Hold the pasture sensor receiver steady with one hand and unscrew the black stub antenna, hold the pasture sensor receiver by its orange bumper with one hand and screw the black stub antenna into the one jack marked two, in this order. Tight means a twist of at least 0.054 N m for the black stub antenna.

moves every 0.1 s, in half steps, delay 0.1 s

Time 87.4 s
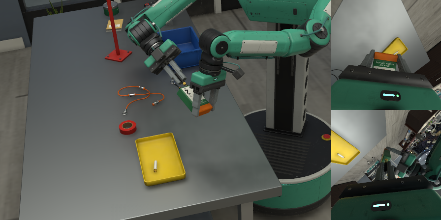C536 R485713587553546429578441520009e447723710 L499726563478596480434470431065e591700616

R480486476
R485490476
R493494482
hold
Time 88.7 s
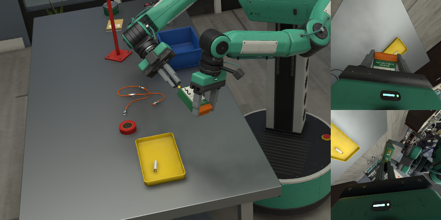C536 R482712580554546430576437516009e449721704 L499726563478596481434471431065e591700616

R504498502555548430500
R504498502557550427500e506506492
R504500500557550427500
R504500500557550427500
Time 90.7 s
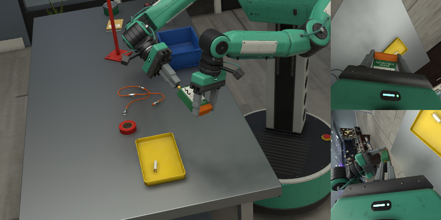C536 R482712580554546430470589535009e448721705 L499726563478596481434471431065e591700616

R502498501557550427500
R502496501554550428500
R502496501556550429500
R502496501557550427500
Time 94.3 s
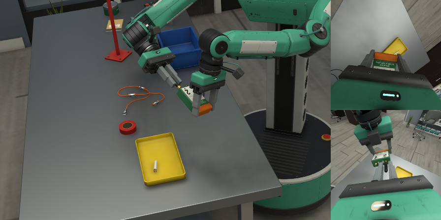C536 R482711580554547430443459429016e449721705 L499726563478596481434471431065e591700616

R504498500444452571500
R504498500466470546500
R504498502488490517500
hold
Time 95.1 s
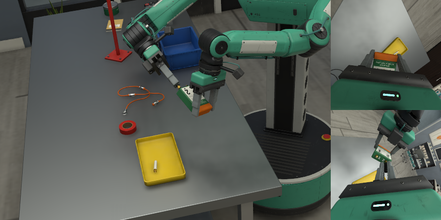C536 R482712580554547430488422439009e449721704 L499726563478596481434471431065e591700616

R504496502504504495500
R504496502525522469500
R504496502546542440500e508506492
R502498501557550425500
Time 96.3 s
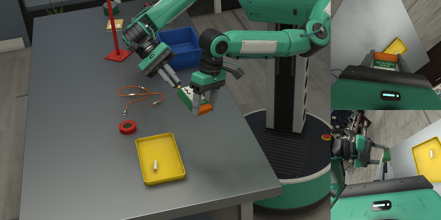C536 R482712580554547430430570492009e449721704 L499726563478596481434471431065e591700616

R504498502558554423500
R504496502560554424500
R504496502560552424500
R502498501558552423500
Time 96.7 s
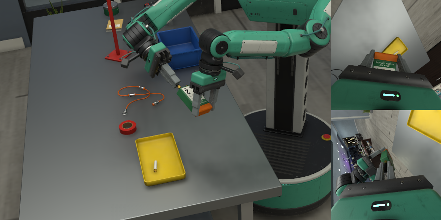C536 R482712580554546430487587547009e449721705 L499726563477596481434471431065e591700616

R502498501558552423500
R502496501559552421500
R502496501561552422500
R504496502560552424500
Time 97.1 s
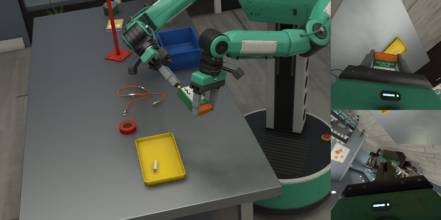C536 R482712580554546430553546571009e448720705 L499726563478596481434471431065e591700616

R504496502560552424500
R504496502558552423500e504504495
R502498501556550429500
R502498501535530456500
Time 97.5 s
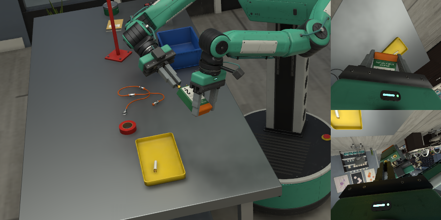C536 R482712580554546429584477549009e448720705 L499726563478596481434471431065e591700616

R502496501512512483500
hold
hold
R502496501499500502510
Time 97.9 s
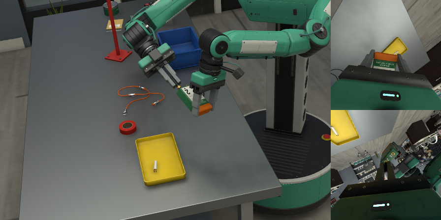C536 R482712580554546429584468544009e448720705 L499726563478596481434471431065e591700616

R502498501499500502507
R504498502495498506500
R504498502475480531500
R504498502457462557500
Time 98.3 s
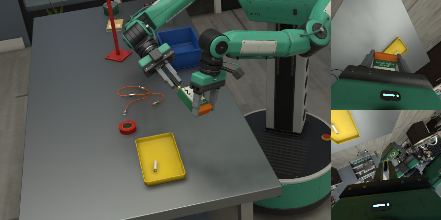C536 R482711580554546429584481551016e448720705 L499726563478596481434471431065e591700616

R504498502448454569500
R504498502445454570500 L504496502
R504498502444454571500
R504496502446454572500
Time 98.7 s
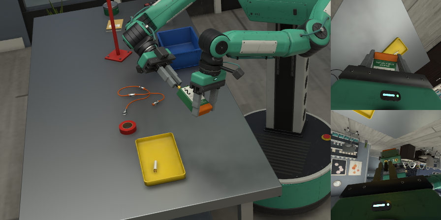C536 R482712580554546429555545571016e448720705 L499726563478596481434471431065e591700616

R503496503446454572500
R503498503444452571500
R502498501444452571500
R502498501447454570500
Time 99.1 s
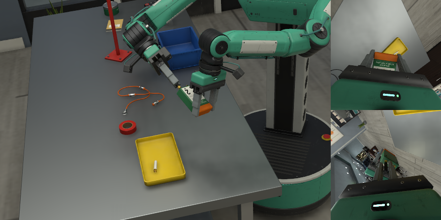C536 R482712580554546429495586552016e448721705 L499726563478596481434471431065e591700616

R504498502447454570500
R504496502444452571500
R504496502444452571500
R503498503444454571500
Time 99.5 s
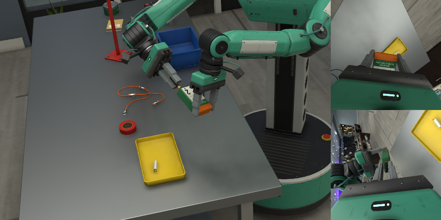C536 R482711580554546430438579504016e449721705 L499726563478596481434471431065e591700616

R503498503446454572500
R504498502446452572500
R504498502445452570500
R504498502445452570500
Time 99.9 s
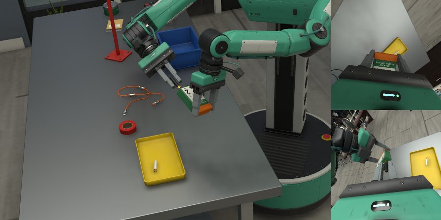C536 R482712580554546430416528454016e449721705 L499726563478596481434471431065e591700616

R502498501446454572500
R502498501446454572500
R504498502444452571500
R503498503444452571500
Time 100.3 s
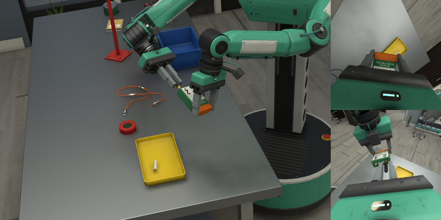C536 R482712580554547430441461429016e449721705 L499726563478596481434471431065e591700616

R504498502447452570500
R504496502449456565500
R504496502468472543500
hold
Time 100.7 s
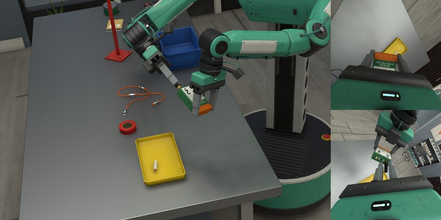C536 R482712580554547430488422439016e449721705 L499726563478596481434471431065e591700616

hold
R504498502500500500484
hold
hold
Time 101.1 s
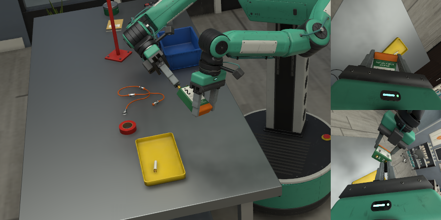C536 R482712580554547430489421439008e449721705 L499726563478596481434471431065e591700616

hold
R504498502504504495500
R504498502525522468500e508506492
R504498502547540438500
R504498502557550425500
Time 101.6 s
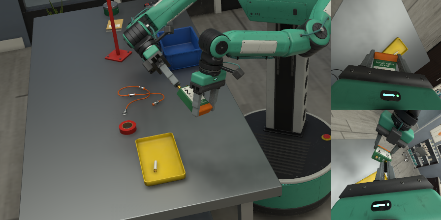C536 R482712580554547430469433432008e449722704 L499726563478596481434471431065e591699616

R504498502560552424500
R504496502558552423500
R504498502558552423500
R504498502561550422500
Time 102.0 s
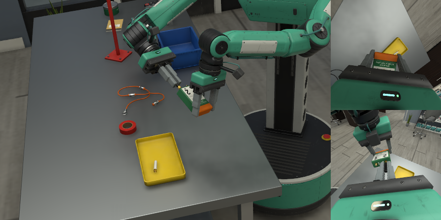C536 R482712580554546429421498438008e449722705 L499726563478596480433471431065e591700616

R504498502561550422500
R504498502558552423500
R504496502558552423500
R504496502560552424500
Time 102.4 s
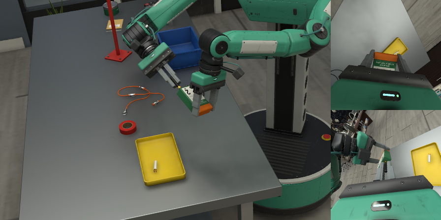C536 R482712580554546430425564484008e449721705 L499726563478596480433470432065e591700616

R504498502560552424500
R504498502558552423500
R504498502558552423500
R504496502560552424500
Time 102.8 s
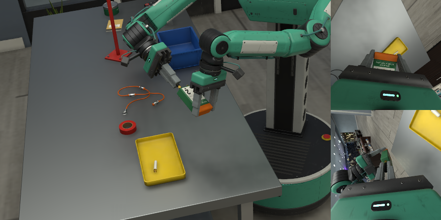C536 R482712580554546429478589541008e448721705 L499726563477595481433470432065e591700616

R504496502561552422500e505504494
R504498502560552424500
R504498502560552424500
R504498502560552424500
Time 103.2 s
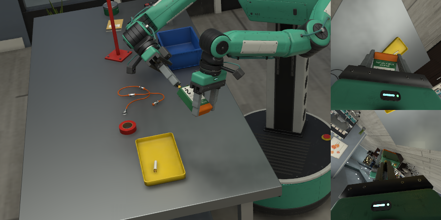C536 R482712580554546429545555570008e448721705 L499726563477595481433470431065e591700616

R504498502560552424500
R502496501560552424500
R502496501556548429500
R504498502535530456500
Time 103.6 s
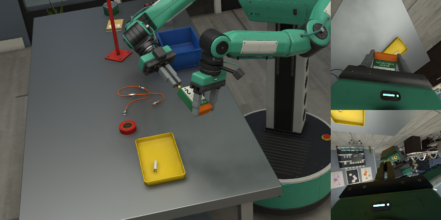C536 R482711580554546429583486554008e448720706 L499726563477596481434471431065e591700616

R504498502514512484500
hold
hold
R504498502499500502510
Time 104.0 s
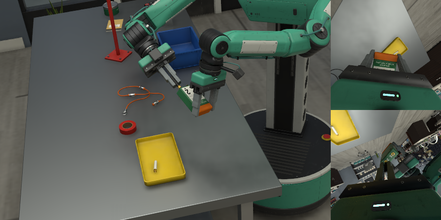C536 R482712580554546429584469544008e448720706 L499726563477596481434471431065e591700616

R504498502499500502508
L504498502498498499500
hold
R502496501496496505500
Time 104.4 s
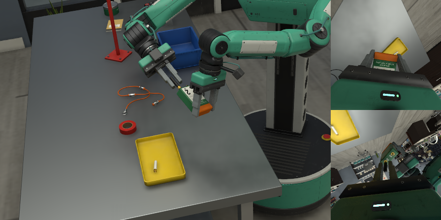C536 R482712580553546429585469544016e448720706 L499726563478596480434470431065e591700616

R502496501478480530500
R504498502457462557500
R504498502448454569500
R504498502445454570500 L504496502502502501500
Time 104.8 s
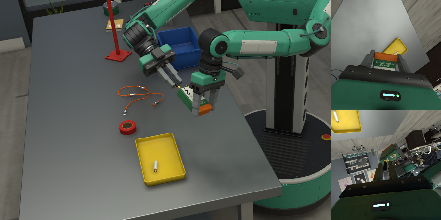C536 R482712580554546429578505563016e448720705 L499726563478596480434470431065e591700616

R504498502445454570500
R503498503446454572500
R501496503446454572500
R502496501445454570500
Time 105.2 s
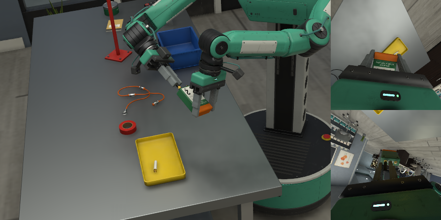C536 R482712580554546429534564568016e448720705 L499726563478596481434471431065e591699616

R504496502445454570500
R504498502446454572500
R502498501446452572500
R504498502445452570500
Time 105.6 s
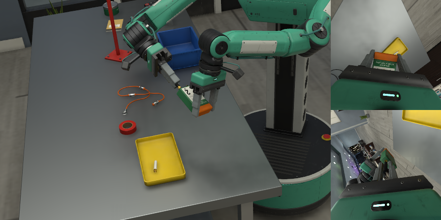C536 R482712580554546429472589537016e448721705 L499726563478596481434471431065e591699616

R504498502445454570500
R504498502446454572500
R502498501446454572500
R504498502445452570500
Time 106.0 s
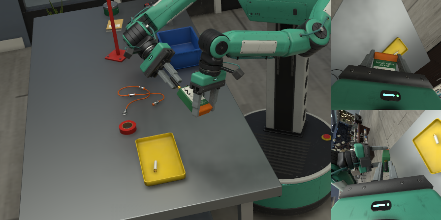C536 R482712580554547430425564485016e449721705 L499726563478596481434471431065e591699616

R503498503445452570500
R501498503447454570500
R502496501447454570500
R504496502447454570500
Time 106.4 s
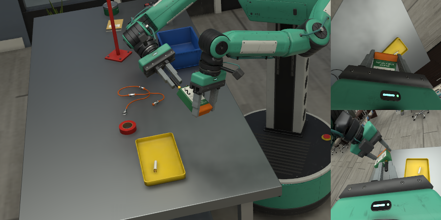C536 R482712580554547430419505441016e449721705 L499726563478596481434471431065e591699616

R504498502445452570500
R504498502448456567500
R504498502468474543500 L503496503
R504498502489490515500
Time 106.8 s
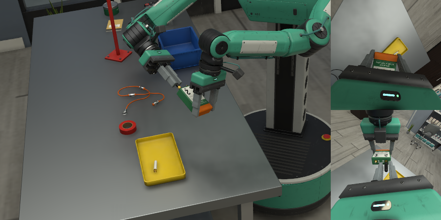C536 R482712580553547429454446430016e449721705 L499726563478596481434471431065e591699616

hold
R502496501500500500484
hold
hold
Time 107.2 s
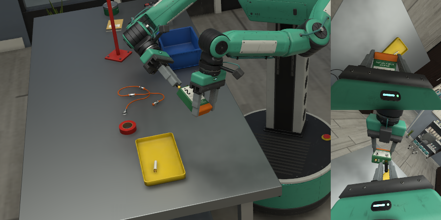C536 R482712580554547430457444430009e449721705 L499726563478596481434471431065e591699616

hold
R504498502504504495500
R504498502525522468500e508506492
R504498502547540438500
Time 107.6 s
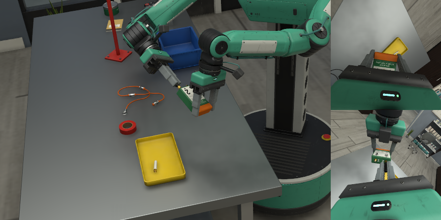C536 R482712580553547430452448429009e449722705 L499726563478596481434471431065e591699616

R504498502557550425500
R504498502560552424500
R503496503560552424500
R504496502558552423500
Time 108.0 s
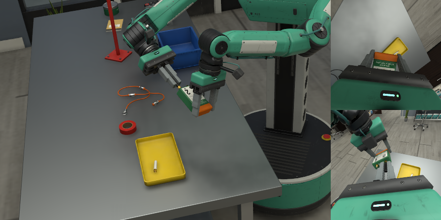C536 R482712580554547430417516447009e449721705 L499726563478596481433471431065e591699616

R504498502558552423500
R504498502559552421500
R504498502559550421500
R504498502560550424500
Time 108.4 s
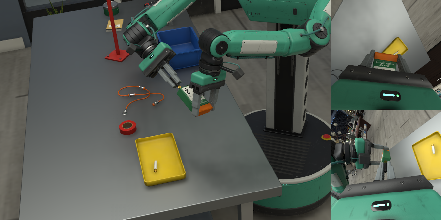C536 R482712580554546429434575499009e449721705 L499726563478596481433471432065e591699616

R504496502560552424500
R504496502560552424500
R504498502558552423500
R504498502559552421500
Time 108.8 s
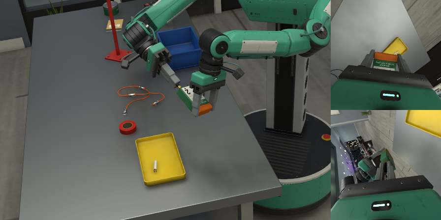C536 R482712580554546430494585552009e448720705 L499726563477596481433471432065e591699616

R504498502561552422500 L504498502500498500500
R504496502560550424500
R504496502560550424500e505504494
R504496502560552424500
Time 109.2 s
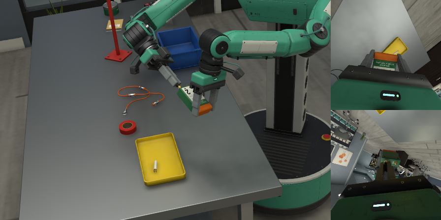C536 R482712580554546429558540571009e448720705 L499726563477596481434471431065e591700616

R504498502561552422500
R501496503554548428500
R501496503536530455500
L504496502
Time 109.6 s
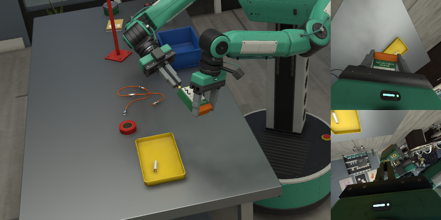C536 R482712580554546429584474547009e448720705 L499726563478596481433471431065e591699616

hold
R504498502500502500500
hold
hold
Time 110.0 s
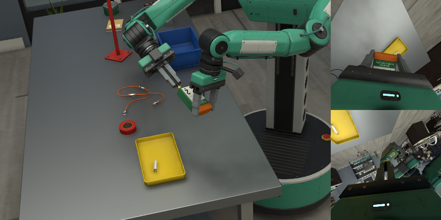C536 R482712580553546429585470544008e448720705 L499726563478596481433471431065e591699616

R503498503500500500516
hold
hold
hold
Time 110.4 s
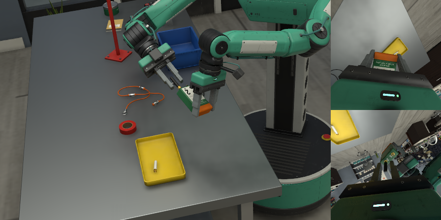C536 R482712580554546429584470544024e448720706 L499726563478596481434471431065e591699616

R500494504
R488484521
R473470541
R461456559
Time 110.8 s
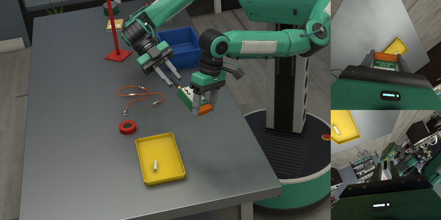C536 R479709584553546429585470544024e446719709 L499726563478596481434471431065e591699616

R453448567500500500540 L504498502
R455446567500500500540 L503506497496508498500
R456444564500498500540 L501518492495516498500
R462448555500498500540 L500526489491524496500
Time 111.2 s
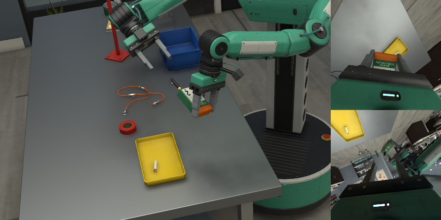C536 R468697598553546429584470544075e439714721 L499728562478595480429470436065e591700616

R469454545500500500535 L499528487487528494500
R478464534 L501526487488532492500
R487472525 L502524490488532492500
R494484513 L501522492488532492500
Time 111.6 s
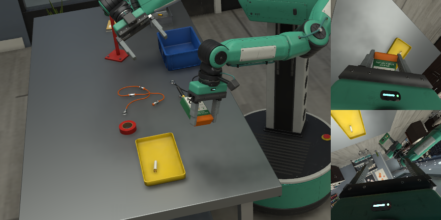C536 R462690606553546429585470544110e437710726 L498735559479595476415470457065e591701617

R500494504 L501522492488532492500
L501520494488532492500
L501520494487532494500
L501520494487532494500
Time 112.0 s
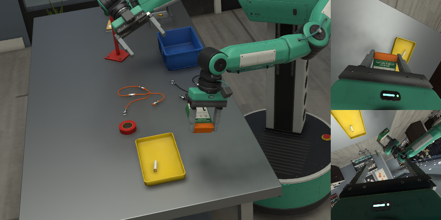C536 R462689606554546429584470544110e437710726 L497740557478594472406472482065e591703617

L501518494488532492500
L501518494488532492500
L500518496488532492500
L502520495488532492500
